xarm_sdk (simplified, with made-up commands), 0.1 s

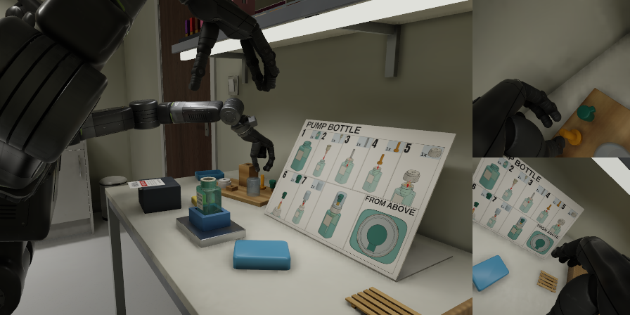R 394 -348 360, 0 0 -100, 100 0 0, 96, tips 15 -12 123, 21 106 124, 4 106 125, -13 107 122, -28 104 102. L 720 151 90, 1 0 -100, -100 -6 -1, 18, tips 15 -30 124, 24 -64 125, 7 -64 125, -10 -41 66, -21 -39 59. Base. Camera 175 -870 347, 39 90 -19, 92 -40 -1
right.set_servo_cartesian([394.1, -347.9, 360.1, -180.0, -0.1, 89.9])
right.set_gripper_position(850)
right.move_thumb(14.9, -12.0, 123.1)
right.move_index(21.1, 105.6, 124.2)
right.move_middle(3.9, 106.3, 125.3)
right.move_ring(-12.5, 106.7, 121.6)
right.move_little(-28.1, 104.4, 102.2)
left.set_servo_cartesian([719.9, 150.9, 89.9, -179.6, 0.0, -86.3])
left.set_gripper_position(163)
left.move_thumb(14.9, -30.2, 124.1)
left.move_index(23.8, -63.7, 125.3)
left.move_middle(6.6, -63.6, 125.1)
left.move_ring(-9.8, -40.6, 65.6)
left.move_little(-21.0, -39.2, 59.2)
base.move(0.0, 0.0, 0.0)

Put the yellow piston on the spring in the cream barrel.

right.set_servo_cartesian([394.2, -348.0, 360.0, -180.0, 0.0, 89.9])
left.set_servo_cartesian([718.5, 151.0, 73.2, -179.7, 0.0, -85.9])
left.set_gripper_position(162)
left.move_thumb(15.0, -30.0, 124.1)
left.move_index(23.8, -63.6, 125.3)
left.move_middle(6.6, -63.5, 125.2)
left.move_ring(-9.9, -40.9, 64.7)
left.move_little(-21.6, -39.0, 59.2)
base.move(0.0, 0.1, 0.0)
